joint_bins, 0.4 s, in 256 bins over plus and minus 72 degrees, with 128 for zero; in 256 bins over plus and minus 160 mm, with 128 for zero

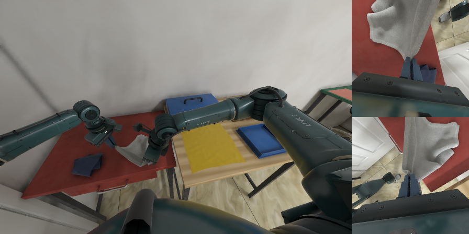R joints 83 24 -100 112 -109 61 26, 387 30 937, 13 35 -93, 92 -40 -3, 4. L joints 71 42 -79 93 75 -84 104, 502 193 924, 6 -6 -100, -81 58 -8, 4. Torso joints 444. Base. Camera 112 -18 1380, 74 -17 -65, -22 -98 0

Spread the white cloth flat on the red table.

139 133 137 133 149 136 105 4 130 147 141 153 146 121 160 0 128 128 128 128
